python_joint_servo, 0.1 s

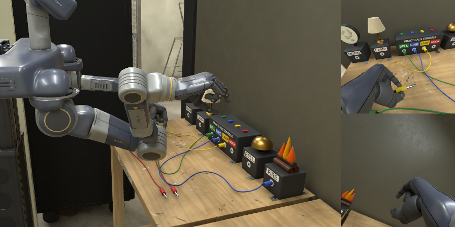R joints -8 68 43 123 5 -106 -39, 502 -320 388, 72 0 -69, 69 0 72, 15, tips 15 26 124, 15 68 125, 6 44 74, -10 40 66, -21 39 60. L joints 93 73 -98 109 68 -44 49, 468 312 79, 13 -48 -87, -94 -33 4, 3, tips 15 -34 124, 16 -59 126, 7 -45 64, -10 -43 57, -22 -41 52. Torso joints 577. Base. Camera 186 -1174 676, 20 92 -33, 98 -21 2
right.servo_j([-0.141, 1.180, 0.754, 2.148, 0.081, -1.851, -0.683])
right.gripper.move(0.015)
right.move_thumb(0.015, 0.026, 0.124)
right.move_index(0.015, 0.068, 0.125)
right.move_middle(0.006, 0.044, 0.074)
right.move_ring(-0.010, 0.040, 0.066)
right.move_little(-0.021, 0.039, 0.060)
left.servo_j([1.617, 1.270, -1.719, 1.905, 1.186, -0.760, 0.858])
left.gripper.move(0.003)
left.move_thumb(0.015, -0.034, 0.124)
left.move_index(0.016, -0.059, 0.126)
left.move_middle(0.007, -0.045, 0.064)
left.move_ring(-0.010, -0.043, 0.057)
left.move_little(-0.022, -0.041, 0.052)
torso.move(0.577)
base.move(0.000, 0.000, 0.000)

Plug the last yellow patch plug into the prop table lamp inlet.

right.gripper.move(0.014)
right.move_middle(0.006, 0.043, 0.074)
left.servo_j([1.596, 1.231, -1.693, 1.927, 0.988, -0.831, 1.108])
left.gripper.move(0.000)
left.move_thumb(0.016, -0.041, 0.122)
left.move_index(0.017, -0.051, 0.124)
left.move_little(-0.021, -0.041, 0.052)
